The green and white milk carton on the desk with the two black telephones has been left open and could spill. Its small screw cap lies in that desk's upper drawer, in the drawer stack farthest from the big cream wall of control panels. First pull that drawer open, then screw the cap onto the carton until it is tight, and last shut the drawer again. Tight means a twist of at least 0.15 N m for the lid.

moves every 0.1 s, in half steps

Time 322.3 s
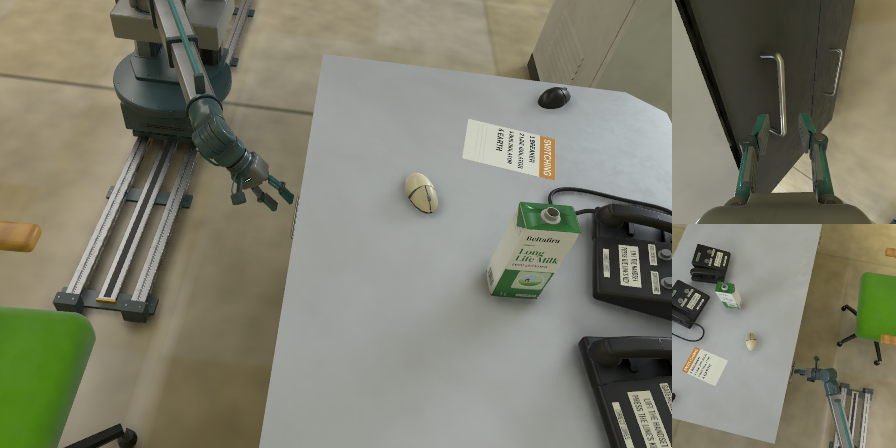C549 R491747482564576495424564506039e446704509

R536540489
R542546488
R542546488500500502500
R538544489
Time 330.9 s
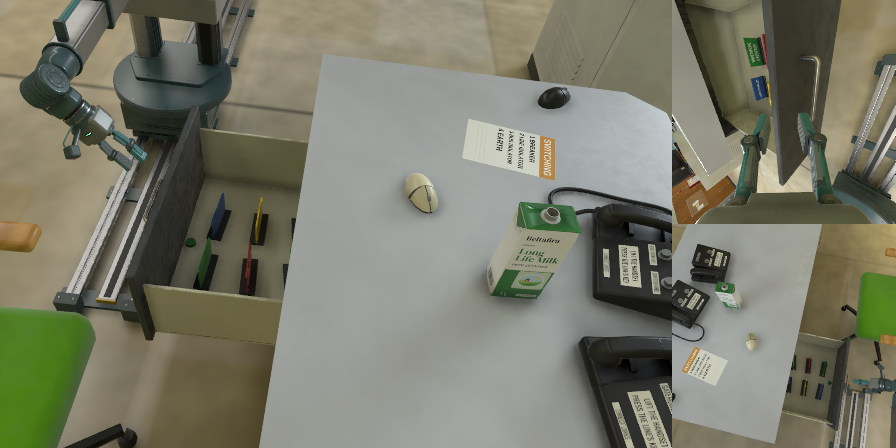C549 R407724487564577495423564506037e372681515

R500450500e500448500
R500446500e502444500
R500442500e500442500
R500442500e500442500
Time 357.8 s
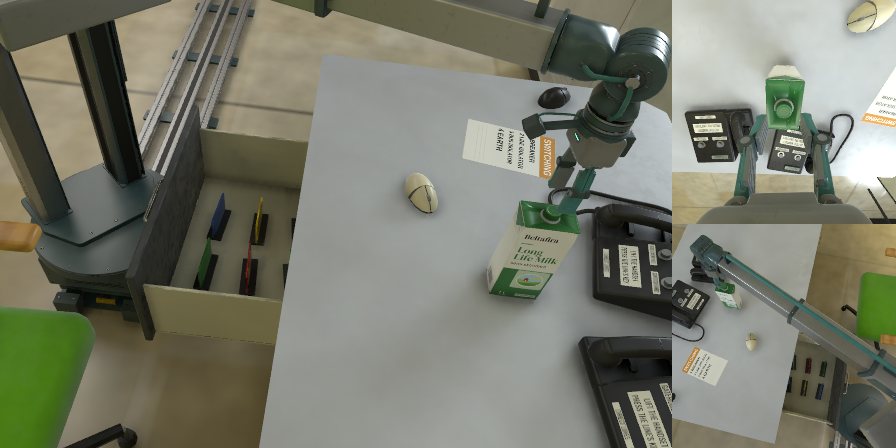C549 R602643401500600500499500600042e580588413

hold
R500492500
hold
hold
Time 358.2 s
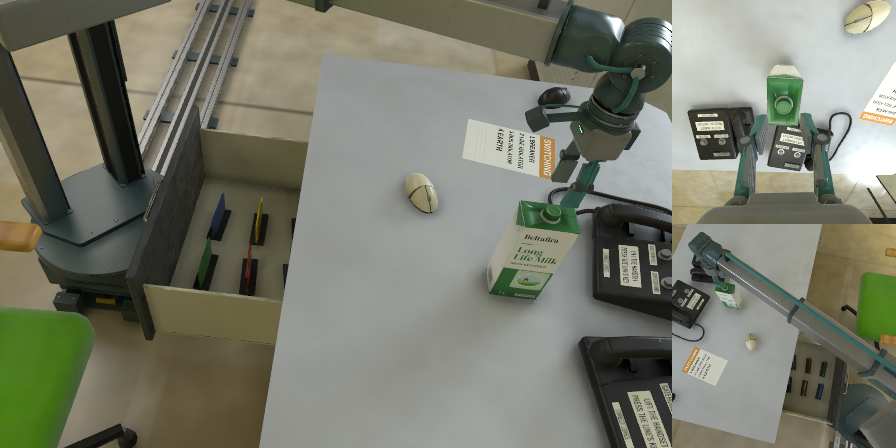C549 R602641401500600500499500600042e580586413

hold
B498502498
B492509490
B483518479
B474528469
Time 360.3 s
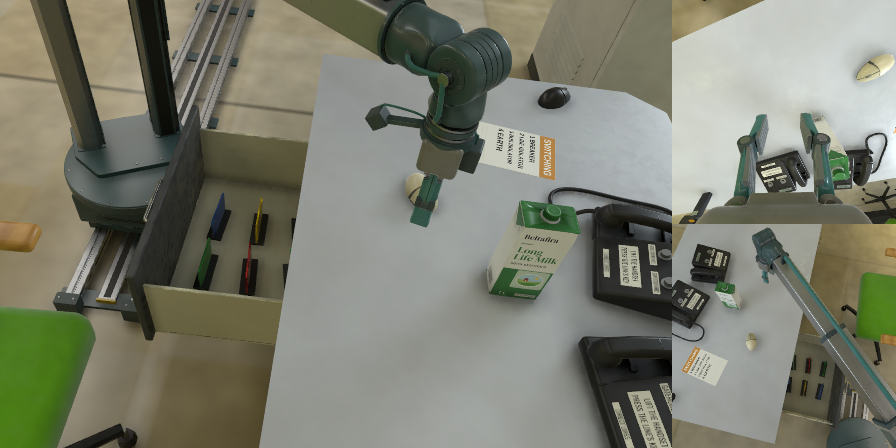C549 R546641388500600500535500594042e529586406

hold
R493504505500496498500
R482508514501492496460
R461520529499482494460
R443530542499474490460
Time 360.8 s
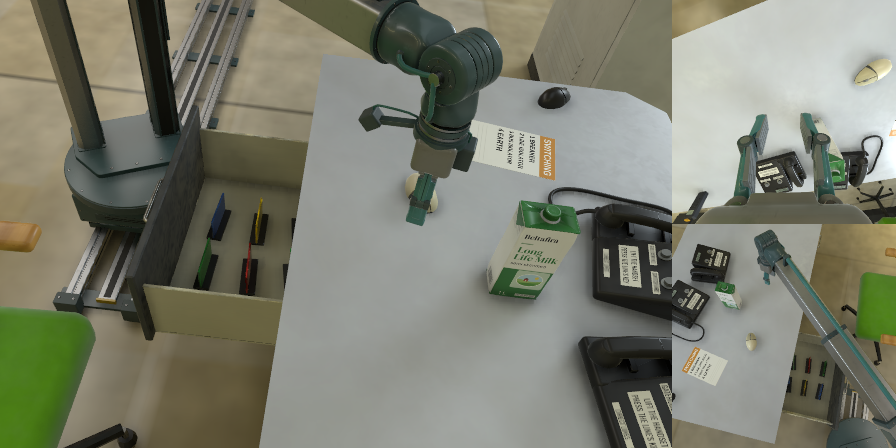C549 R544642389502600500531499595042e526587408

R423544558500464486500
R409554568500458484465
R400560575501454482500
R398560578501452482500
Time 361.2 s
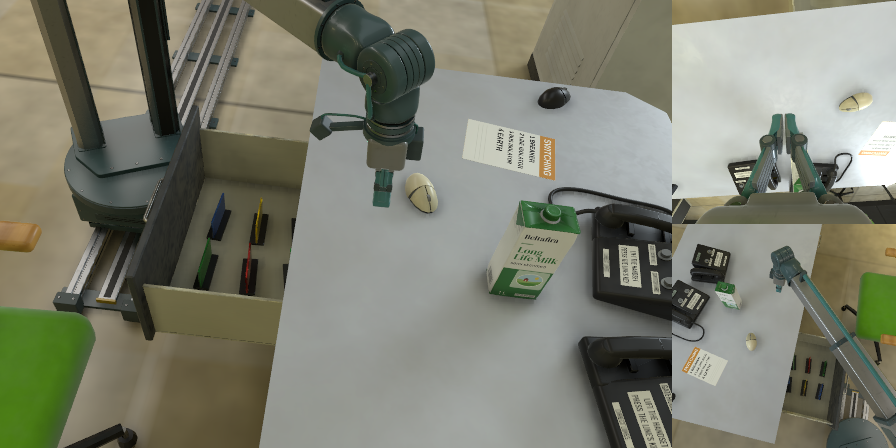C549 R532649398509600501513498599003e509594418

R398560578501452482500
R396560578501452480500
R396560578501452480500
R398560578499452480500
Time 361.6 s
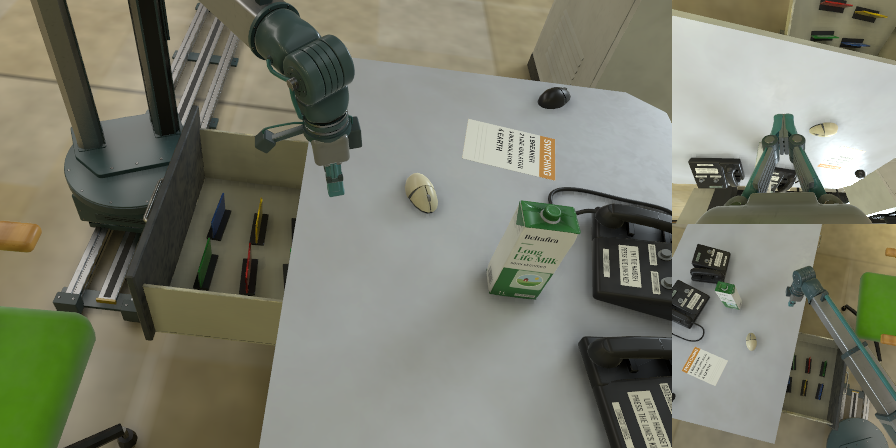C549 R516659411519598505485498599000e487604429

R398560578499452482500
R398560578499452482500
R396560580499452482500
R396560578496454483500
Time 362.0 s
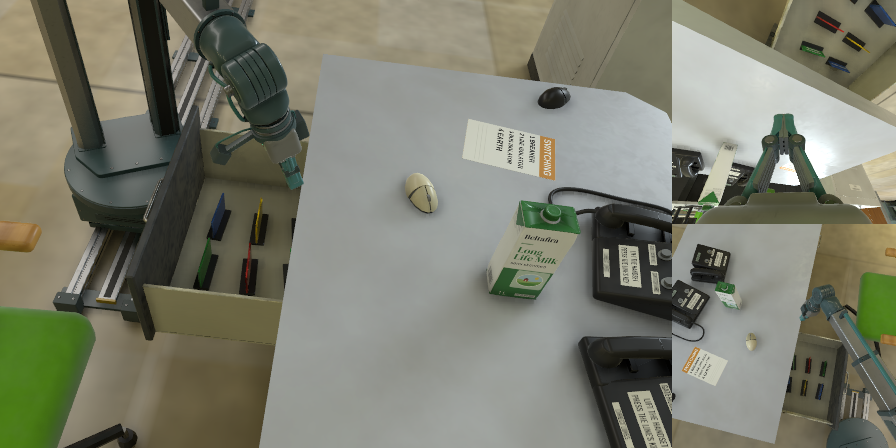C549 R499669424527596511459502591000e467614440

R396562578492458485500
R396560578488460486500
R396562578484464488500
R396560576480468487500
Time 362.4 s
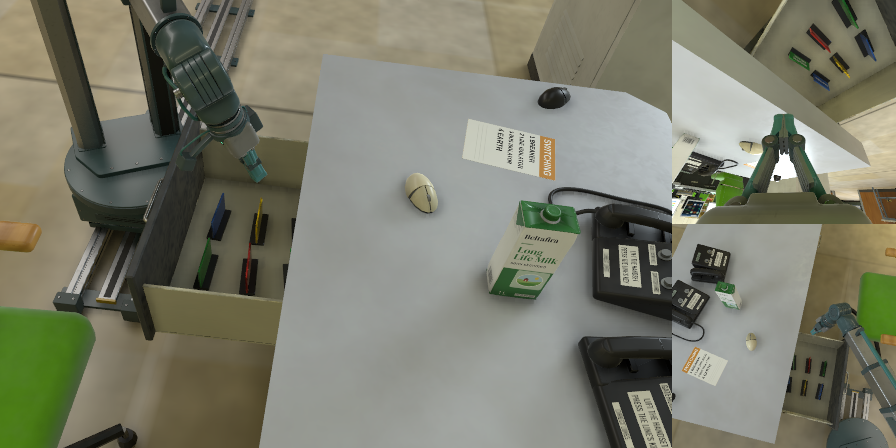C549 R482679436533593513439510578000e448623452

R396560576478470487500
R396560576478470487500
R398560578477470489500
R396560578475472488500
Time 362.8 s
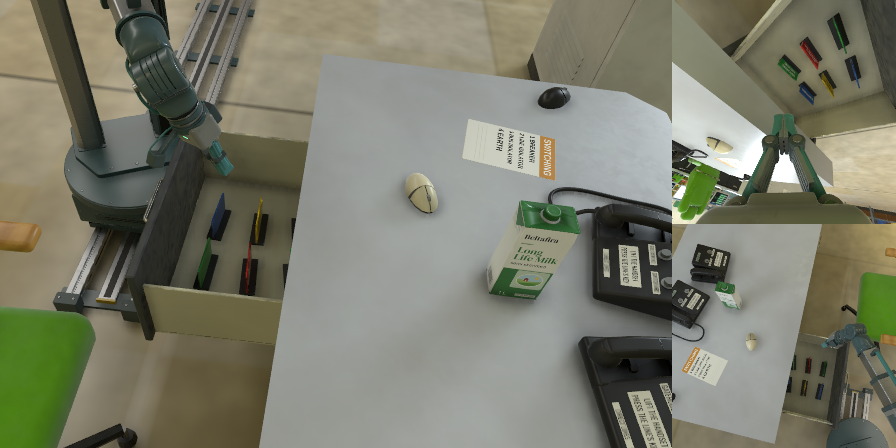C549 R463690450539592508426526562000e430632468

R398560578475472488500
R396560576475472488500
R396560576475470488500
R396560576475470488500
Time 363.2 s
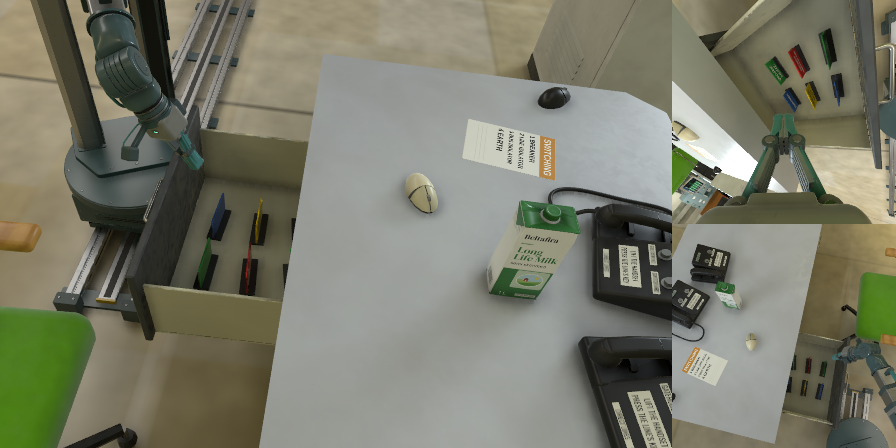C549 R446700463545589502420539546000e412640484

R396560578475470488500
R396560578477472489500
R398560576477472489500
R400562575477472489500
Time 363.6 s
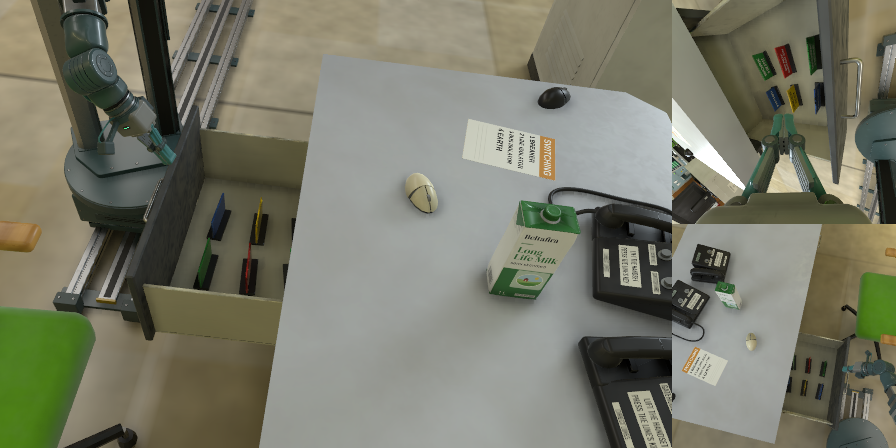C549 R429710476552586497418550526000e394649498

R412570566479474491500
R425582558483478493500
R446600541486484496500
R464608525492488497500
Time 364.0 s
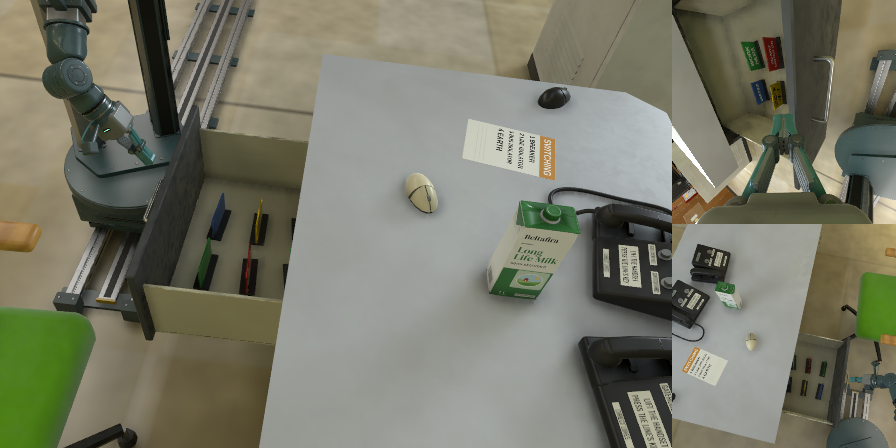C549 R416723486557582495418557510000e381660508

R482588514
R493552505
R497522504
hold
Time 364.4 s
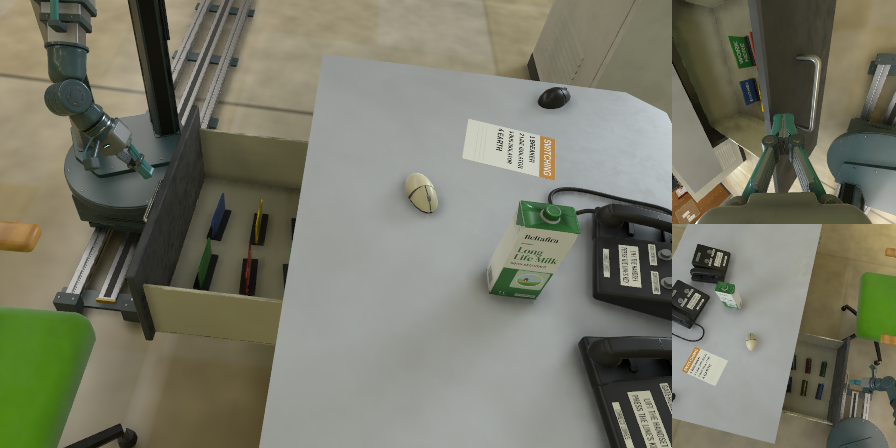C549 R414734487558582496419558506000e379670508

hold
hold
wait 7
R501504494
R500508488500500502500
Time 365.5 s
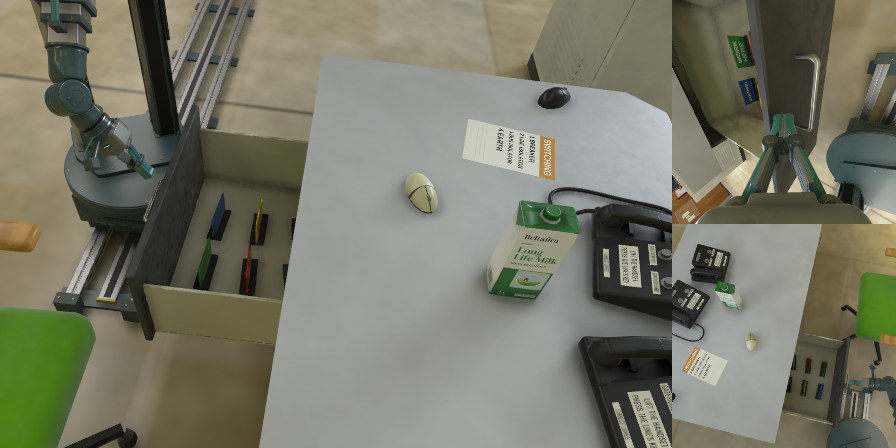C549 R413734487557582496418557507000e379671508

R500518474499500506500
R499526462501500508500
R501534448500500512500
R505540438500500512500
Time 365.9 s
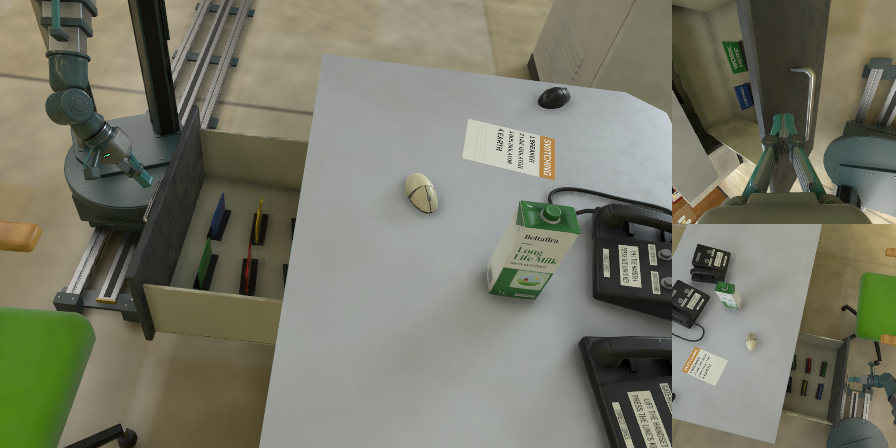C549 R413738482554584496416554507000e381673503

R513540437500500512500
R524536443501500510500
R543526456
R563518467
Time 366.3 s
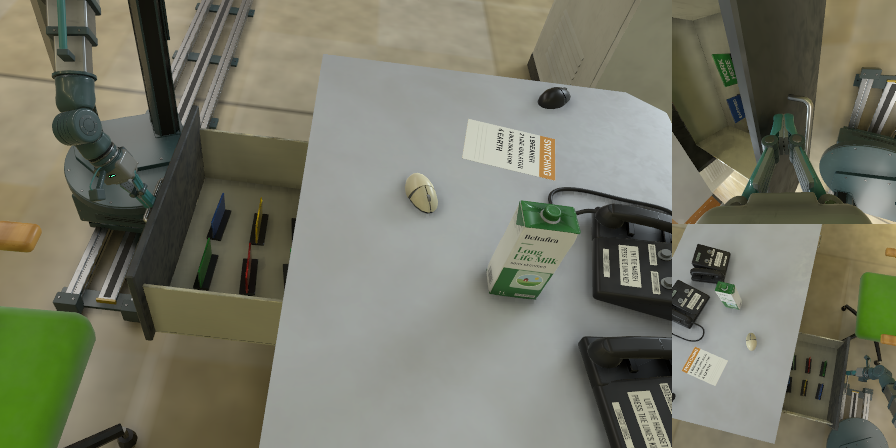C549 R417744472549587496413549507000e386678493

R584510480498500498500
R603506485499502492500
R617504487500500488500
R625502490500500486500
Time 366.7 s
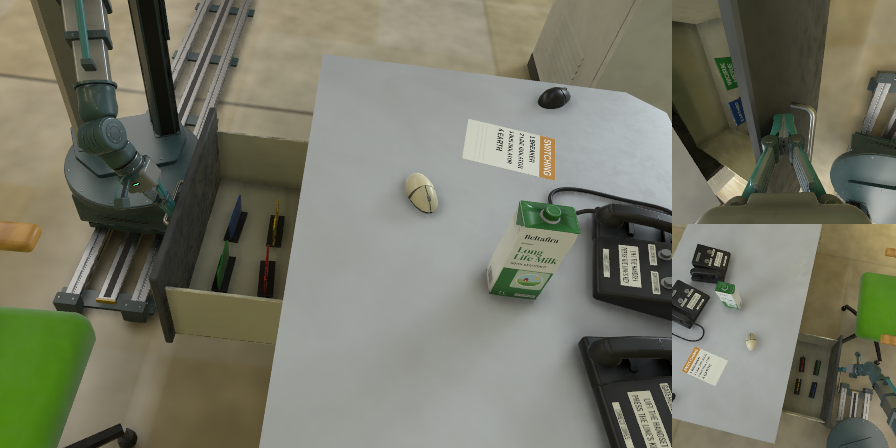C549 R432745469551586496414551507000e398680490

R627502488498500486500
R629502490498500484500
R629502490498500484500
R629500490498500484500
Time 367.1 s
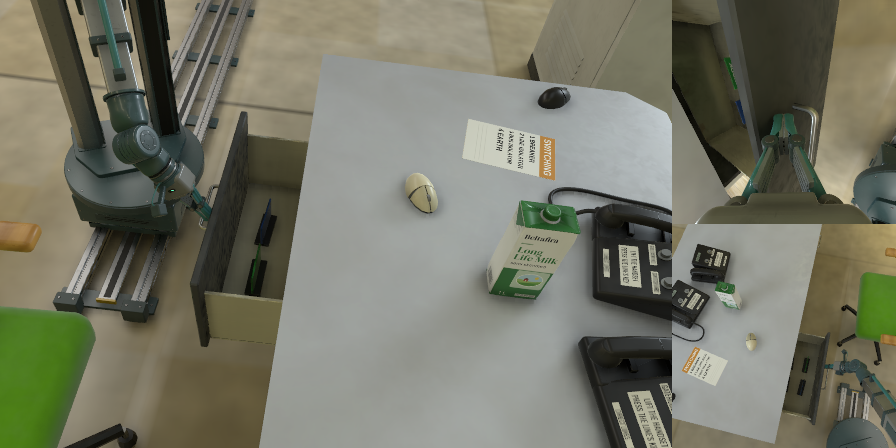C549 R450745468557582495418557506000e412683488

R629500490498500484500
R629500490498500484500
R629500490500500484500
R627500490500500484500
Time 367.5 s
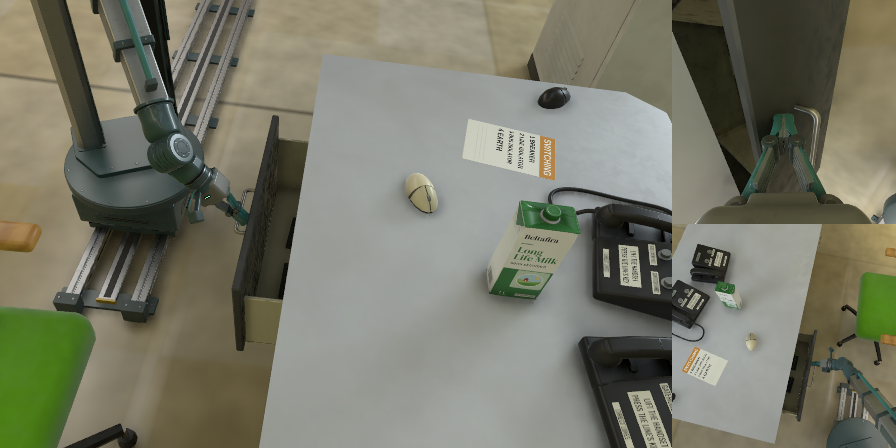C549 R473745466565576494424565506000e427687486

R625500490500500484500
R619500491498500486500
R606500491498500488500
R590500493499500490500
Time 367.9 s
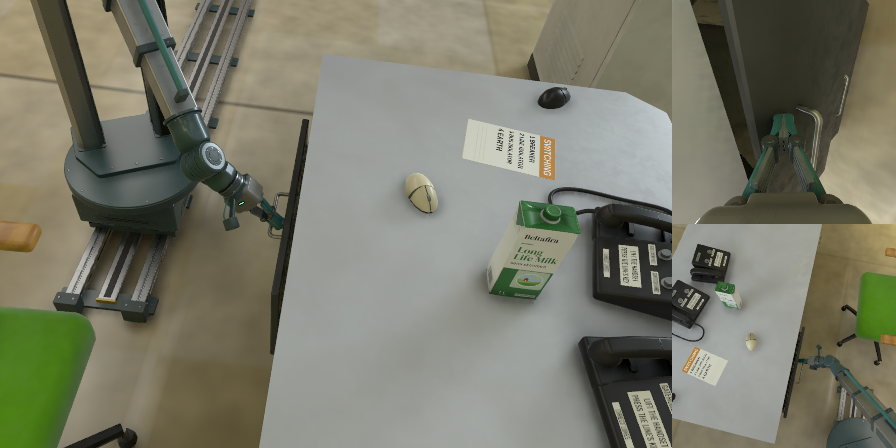C549 R493746464571571494430571505000e441691484

R569500496
R553500498501500496500
R537500497
R525500497
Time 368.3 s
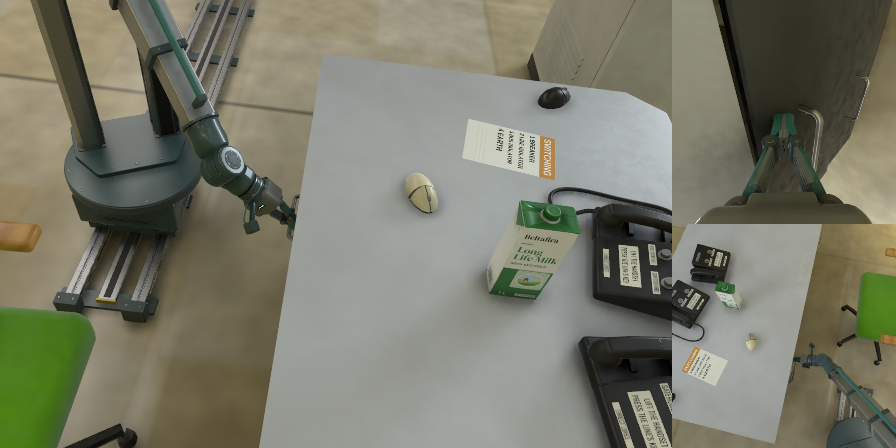C549 R503746464573569494432573506000e449692483

R516500498
R510500499
hold
hold
R496494501
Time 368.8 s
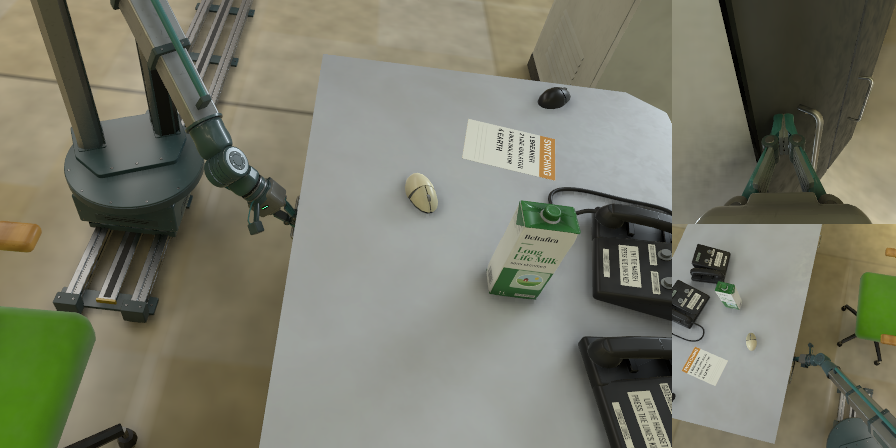C549 R504746463573569494432573506000e451692483

R482486501
R455470504
R428456506500500502540
R406438509501500508540
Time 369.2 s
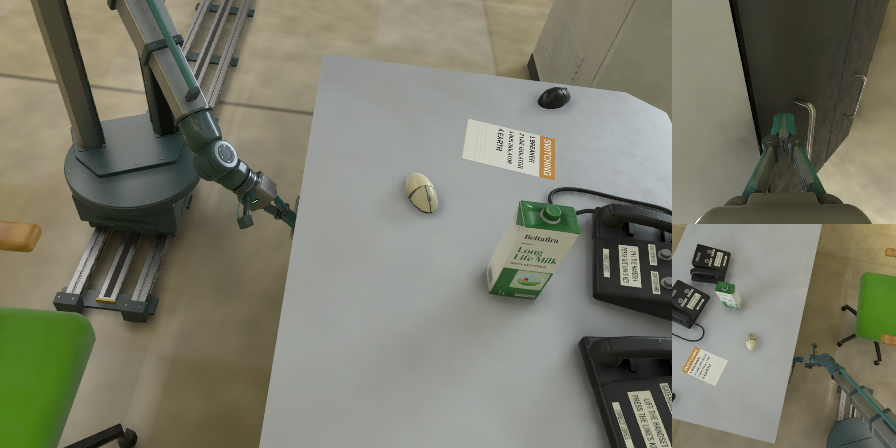C549 R499742464573568494432573506000e445688484

R394428509502500514540
R394426509501500520540
R404434508503500523540
R426448506501500520540
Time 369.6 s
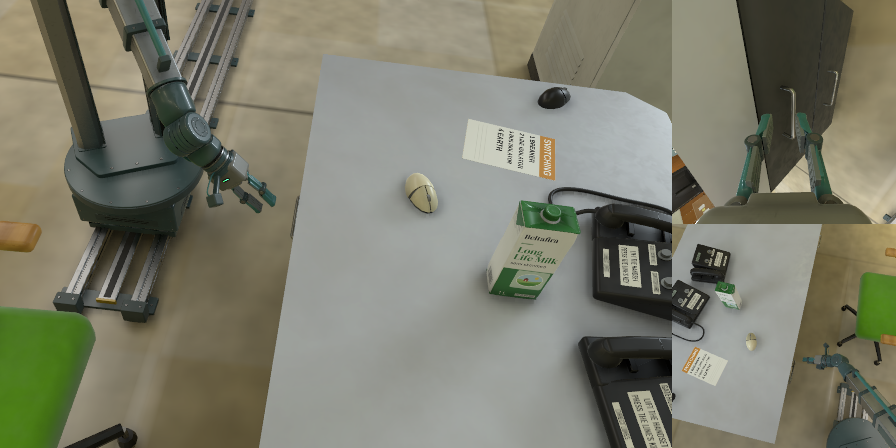C549 R480729465565576495424565506037e433674486

R449464503502500516540
R472480500501500510536
R488490500
hold
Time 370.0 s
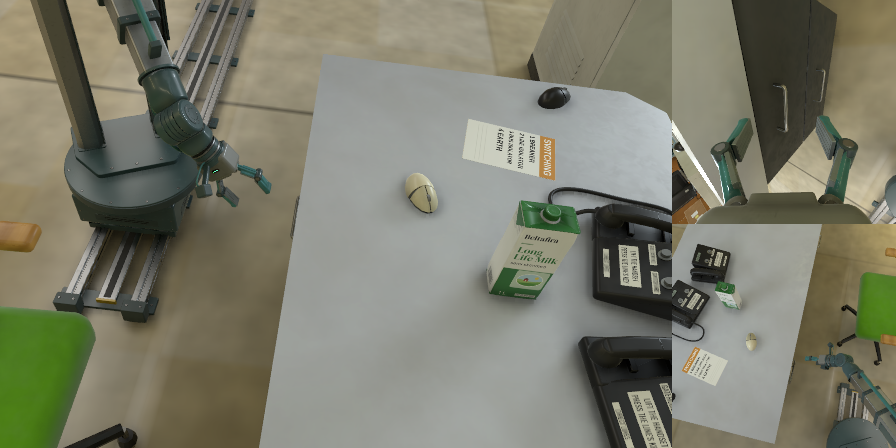C549 R476725466561579495421561506080e430668487

hold
hold
hold
hold
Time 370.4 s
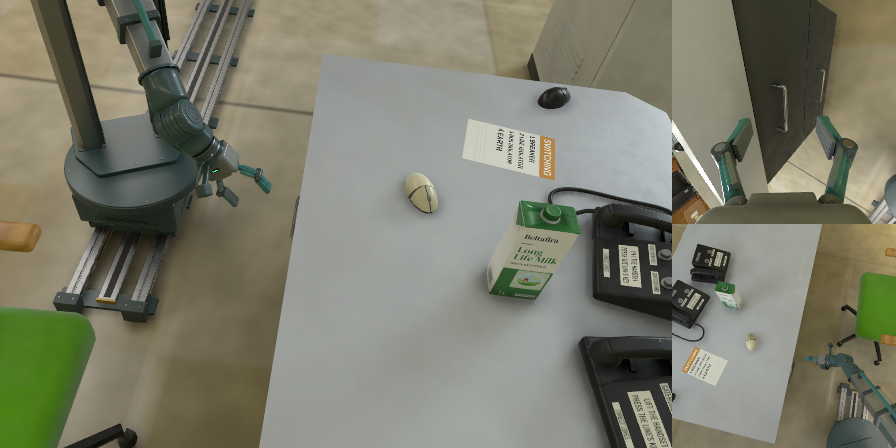C549 R476725466560580495421561506080e430667487

hold
hold
hold
hold
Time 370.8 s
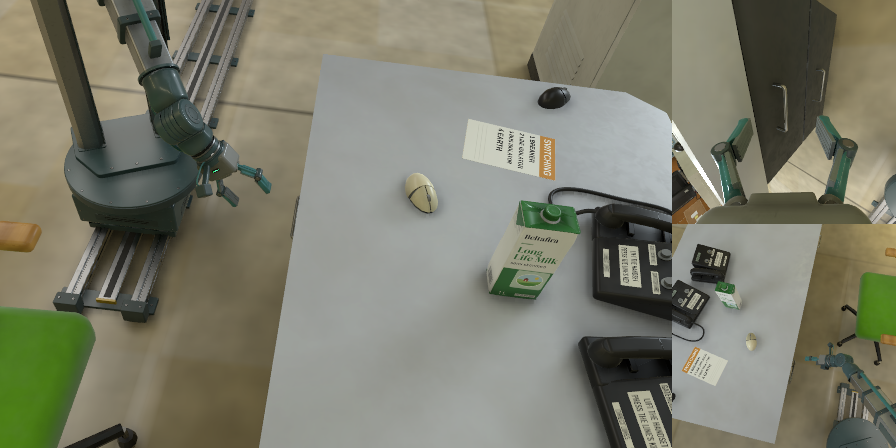C549 R476725466560580495421561506080e430667487

done
